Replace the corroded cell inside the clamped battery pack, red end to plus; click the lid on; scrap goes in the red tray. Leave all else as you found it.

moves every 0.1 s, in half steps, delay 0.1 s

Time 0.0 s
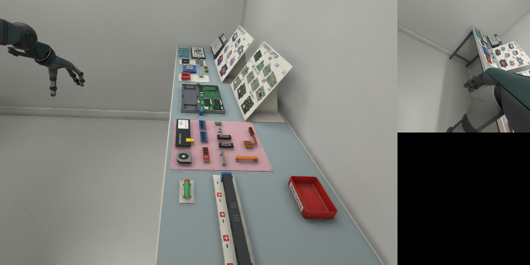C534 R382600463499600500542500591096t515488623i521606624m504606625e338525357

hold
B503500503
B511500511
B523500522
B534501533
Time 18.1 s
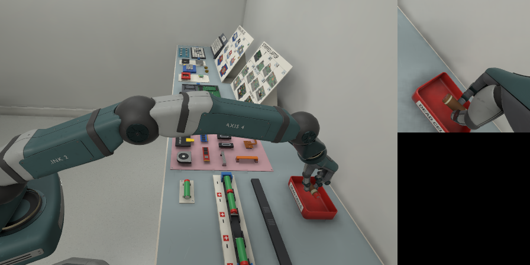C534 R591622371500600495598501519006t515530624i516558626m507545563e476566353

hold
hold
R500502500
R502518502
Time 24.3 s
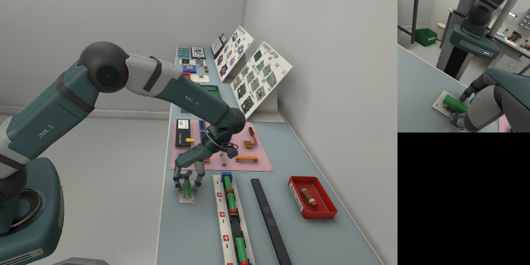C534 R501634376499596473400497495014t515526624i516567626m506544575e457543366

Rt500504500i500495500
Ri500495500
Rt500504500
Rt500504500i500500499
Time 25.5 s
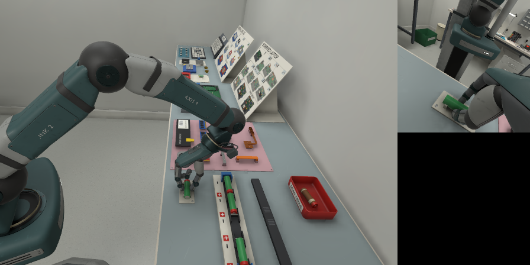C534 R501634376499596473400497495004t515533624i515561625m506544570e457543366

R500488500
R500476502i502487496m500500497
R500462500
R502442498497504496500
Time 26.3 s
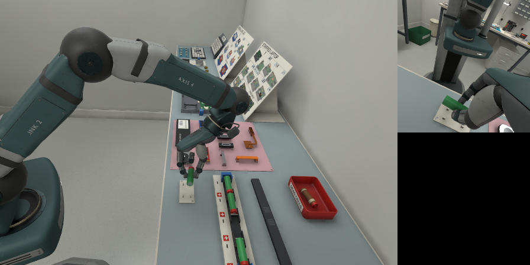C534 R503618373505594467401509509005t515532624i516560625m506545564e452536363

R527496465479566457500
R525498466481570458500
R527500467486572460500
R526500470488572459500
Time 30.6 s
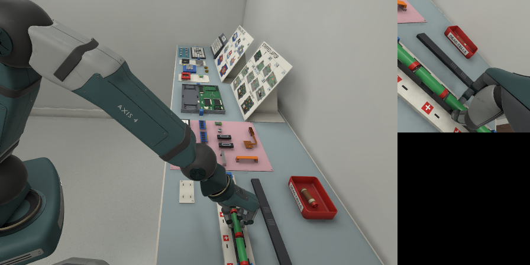C534 R534631344501600495600500505007t515531624i515561625m507546563e436523342

R511458504t500485500i500515500m500498504
R537464517502500502500t500489500i500513500m500499504
R565482530504500501500m500499507
R583498540504500501500t500498500m500500506
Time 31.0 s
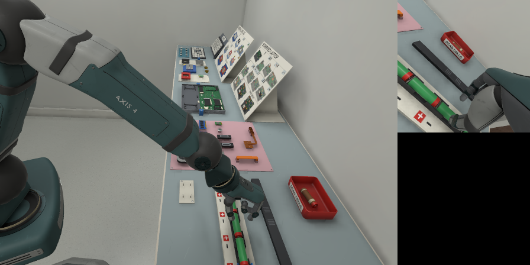C534 R537624346500600496600500505023t515520624i515573626m507544566e435522342

R583504540504500499500m500500506
R570506534504500499500m500500504
R553504526
R529502516502500498500
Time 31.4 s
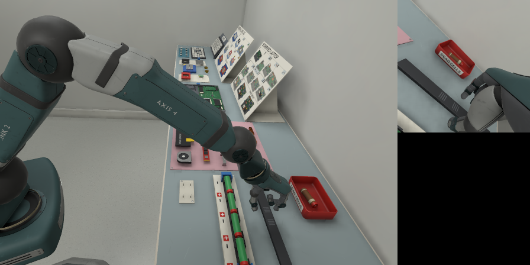C534 R554624354499600499600501506027t515518624i515576625m507544573e448530345

Rm500500501
hold
hold
R500516500
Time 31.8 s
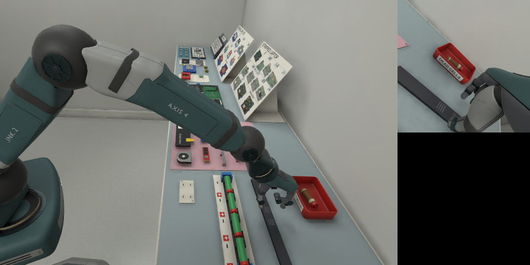C534 R558624356500600500600500506027t515518624i515576625m507544574e451532346

R500532500
R500540500498498500500
R500538500
R500530500
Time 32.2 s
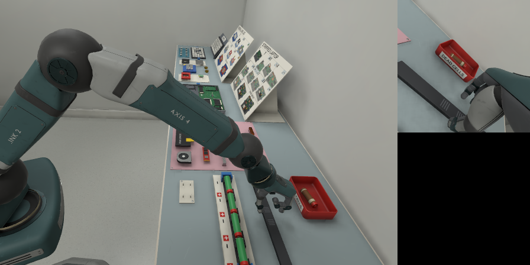C534 R558630356500600500600500506027t515518624i515576625m507544574e453534346

R500522498
R498514498
hold
hold
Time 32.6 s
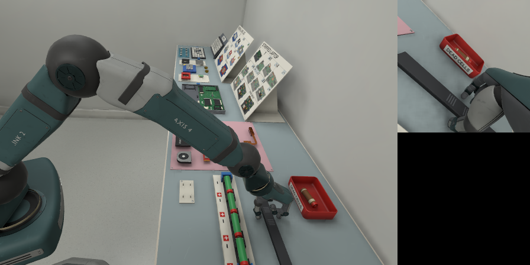C534 R558635355500600499600500507027t515518624i515576625m507544574e455536346

hold
Rt500505500i500495500
hold
Ri500495500
Rt500504500i500495500
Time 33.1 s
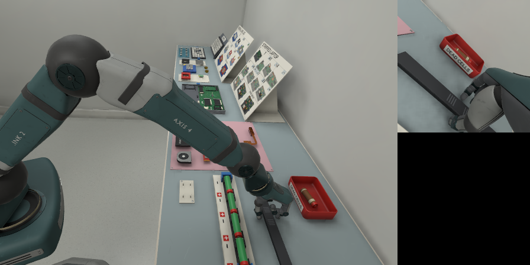C534 R558635355500600499600500507021t515522624i515572625m507544574e455535346

Ri500495500
Rt500503500i500494500
Rt500504500i500494500
Ri500494500
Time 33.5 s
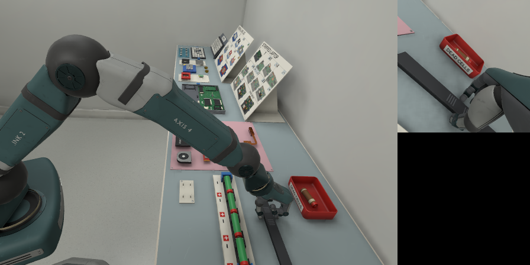C534 R558635355500600499600500507016t515525624i515568626m507544574e455535346

Rt500504500i500493499
Rt500504500i501493499
Rt500502500
Rt501508498i502490497m500500498
Rt501514496i502485495m500500497
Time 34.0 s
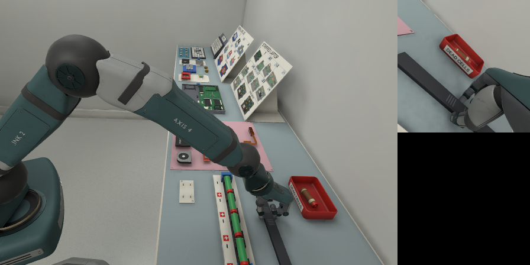C534 R558635355500600499600500507012t515527625i515564626m507544574e455535346

Rt501516495i502484495
Rt501517495i502484495m500500497
R500498500m500500497
R502494500m500500497
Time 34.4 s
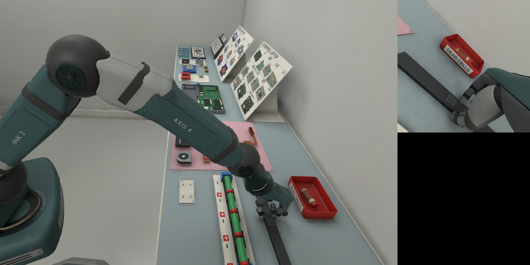C534 R558635355500600499600500507010t515528624i515563625m507544571e455535346

R502492500m500500497
R500482500
R500468500m500500497
R492452499
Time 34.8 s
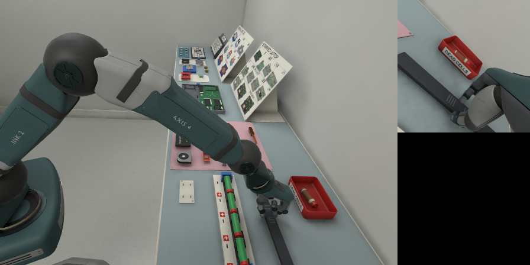C534 R558632355500600499600500507010t515528624i515563626m507544567e454535346

R477438497m500500497
R453446495
R423470490m500501497
R411492488500502502500
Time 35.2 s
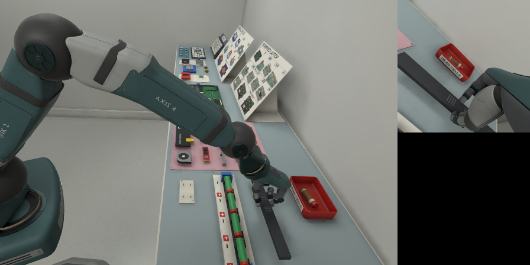C534 R553622355500600499600500507010t515528624i515563626m507544565e446529345

R419500488
R440508493500502502500
R463518496
R481520497
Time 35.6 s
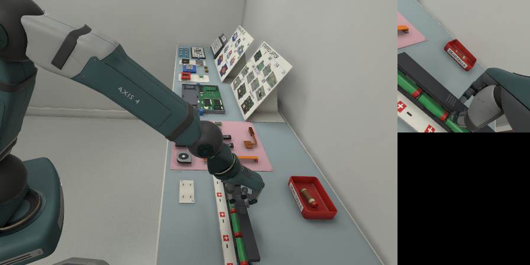C534 R535622353500600500600500505011t515528624i515563626m507545563e433521344

hold
hold
hold
R500510500502502500500
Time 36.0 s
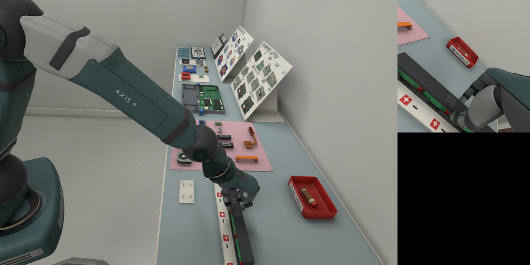C534 R534624352499600500600501505011t515528624i515563626m507545563e433521344

R498518500
R498518500
R500514500
R500512500
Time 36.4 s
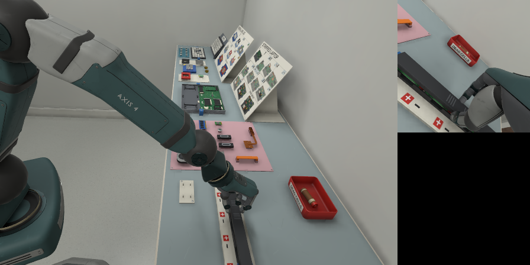C534 R533627353500600500600500504011t515528624i515563626m507545563e434522344

R500510500
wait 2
Rt502512497i502488497
R500500500t501504499i501496499
R500498500t500499500i500501500
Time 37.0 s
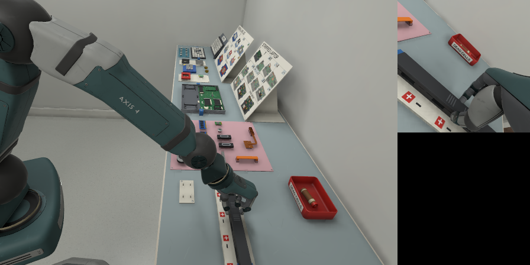C534 R533628353500600500600500504011t515528624i515563626m507545563e435522344

R500494500t500497500i500503500
R498486498t500495500i500505500
R494478499t500494500i500507500m500499505
R482482499t500497500i500505500m500498507
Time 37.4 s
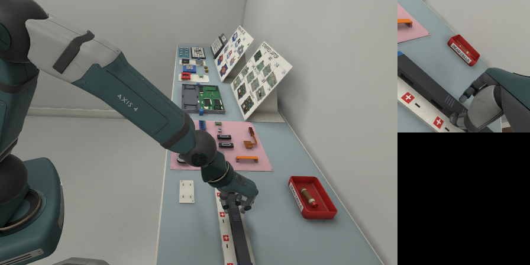C534 R533626352500600500600500504017t515524624i515567626m507545563e434522344

R474490500i500502500m499499508
R475500498t500501500m499500506
R482508499m500500505
R490516500m500500502
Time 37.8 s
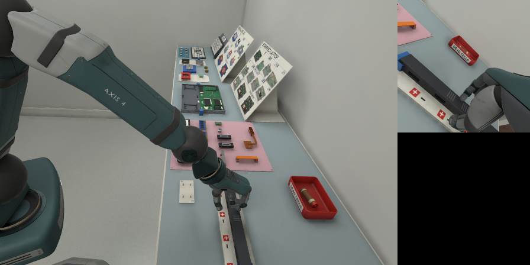C534 R528625352500600500600500504020t515523624i515571626m506544571e429520344

R496518501m500500502
R498524500
R498528500
R496528499
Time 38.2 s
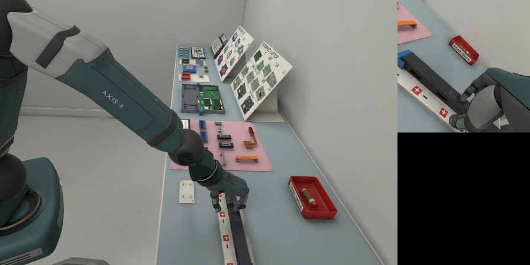C534 R528626352502600500600498504018t515523624i515570625m506543574e429520344

Ri500501500
R496514501499498506500
R496502501
R498488500i500500501
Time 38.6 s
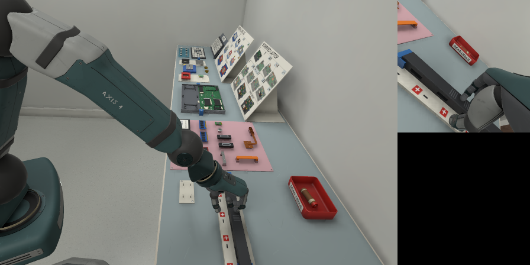C534 R528626352502600500600498504019t515523624i515571625m506543574e429520344

R500474500
R500478498
hold
hold
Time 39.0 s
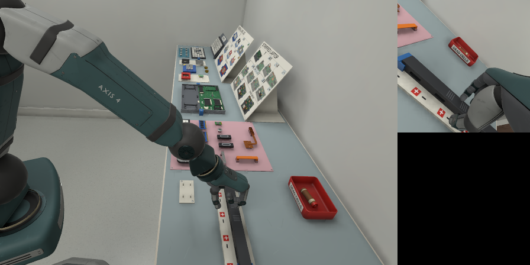C534 R527622352500600500600500505019t515523624i515571626m506543574e427519344

hold
R498478500t500495500i500505499
R494454501t500490500i500509499
R482434499t500491500i500509500
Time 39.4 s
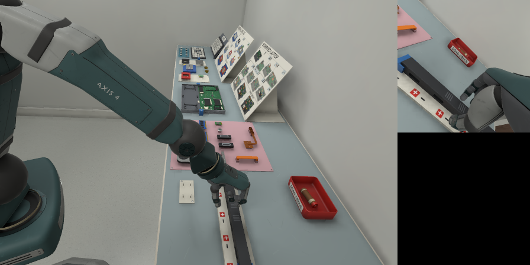C534 R527619352500600500600500505022t515521624i515573625m506544574e426518344

R469426499
R459422498
R457426497
R461438498
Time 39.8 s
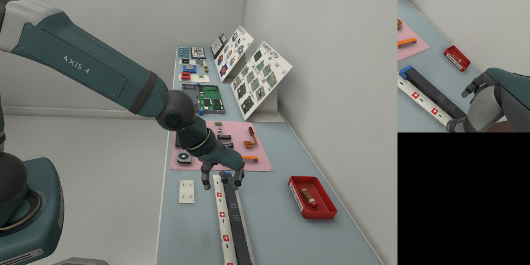C534 R520603352500600500600500505033t515514624i515581626m506544574e413515343

R471454498
R486474498
R496492499
hold
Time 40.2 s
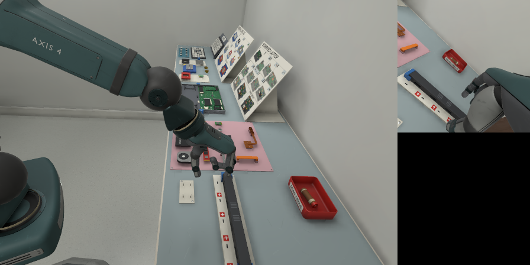C534 R515595352500600500600500505034t515513624i515581626m506544574e403514343

hold
hold
R500500500
hold
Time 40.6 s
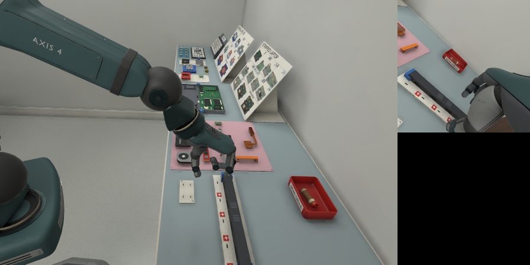C534 R515595352500600500600500505034t515513624i515581626m506544574e403514343

hold
hold
hold
hold
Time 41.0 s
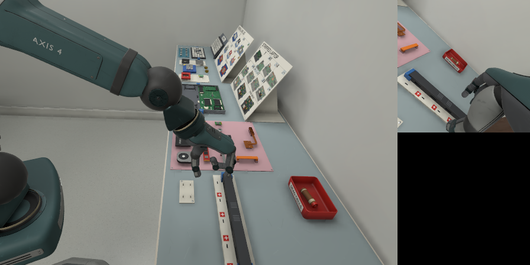C534 R515595352500600500600500505034t515513624i515581626m506544574e403514343

done
